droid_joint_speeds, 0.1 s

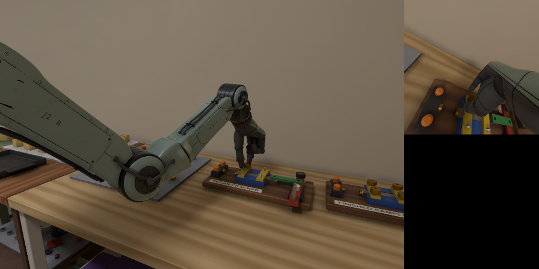R joints 20 39 82 2 -84 -4, 764 -217 70, 0 0 -100, 96 -27 0, 20, tips 16 28 149, 21 80 150, 8 52 89, -13 48 79. Torso joints 577. Base. Camera -16 -432 362, 87 43 -24, 44 -90 0

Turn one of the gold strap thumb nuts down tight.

[0.21, -0.15, 0.29, 0.13, -0.15, -0.17, 0.88, 0.000, 0.000, 0.000, 0.000, 0.000, 0.000, 0.000, 0.000, 0.000, 0.000, 0.000, 0.000, 0.000, 0.000, 0.000, 0.01]
